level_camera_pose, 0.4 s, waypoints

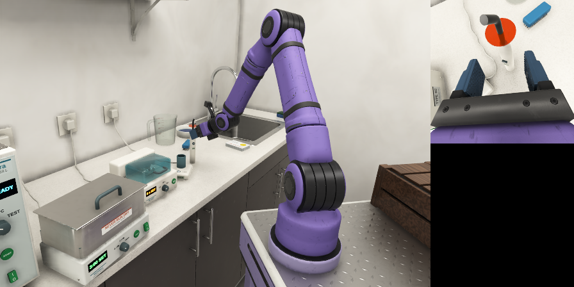R -52 454 1332, -61 52 60, 71 0 71, 63. Camera 1522, 1 35 94, 100 -4 0
R487614583439552560571500571063

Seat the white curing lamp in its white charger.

R486615584440551561572501570063
